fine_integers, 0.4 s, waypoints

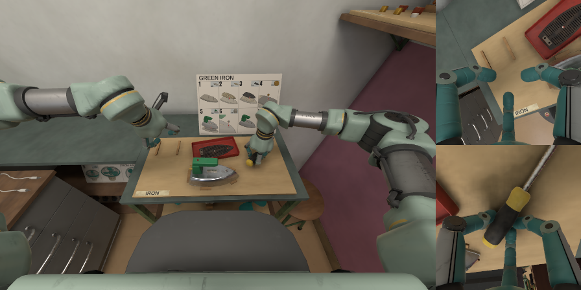R 496 -174 32, 0 0 -100, -66 -75 0, 21, tips 0 -28 146, 9 10 142, -10 11 142. L 486 197 197, 48 -2 -88, 1 -100 3, 40, tips 0 28 132, 24 -14 133, -24 -14 133. Base. Camera 105 0 561, 67 0 -75, 0 -100 0
49574,-17372,3190,29347,-11148,-5,2111,0,-2802,14565,873,1009,14235,-971,1051,14227,48638,19683,19654,30176,296,7764,3983,0,2813,13236,2394,-1388,13259,-2430,-1381,13282,0,0,0

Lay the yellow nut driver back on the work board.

49571,-17366,3214,29344,-11143,29,2097,0,-2911,14569,965,1128,14242,-1058,1070,14226,48635,19662,19657,30181,293,7766,3941,0,2766,13306,2382,-1409,13285,-2430,-1342,13317,6,-17,3
